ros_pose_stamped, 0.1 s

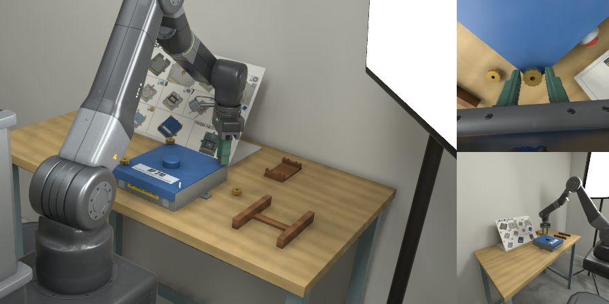R 601 13 73, 0 0 -100, 68 74 0, 34. Base. Camera -607 -710 716, 79 46 -41, 54 -84 9
pose: {position: {x: 0.6009, y: 0.0130, z: 0.0729}, orientation: {x: -0.363, y: -0.932, z: 0.001, w: 0.001}}
gripper: {position: 0.0339}
base: {forward: 0.0000, left: 0.0000, turn_left: 0.000}

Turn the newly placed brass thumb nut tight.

pose: {position: {x: 0.6008, y: 0.0135, z: 0.0725}, orientation: {x: -0.148, y: -0.989, z: 0.001, w: 0.001}}
gripper: {position: 0.0344}
base: {forward: 0.0000, left: -0.0001, turn_left: 0.000}
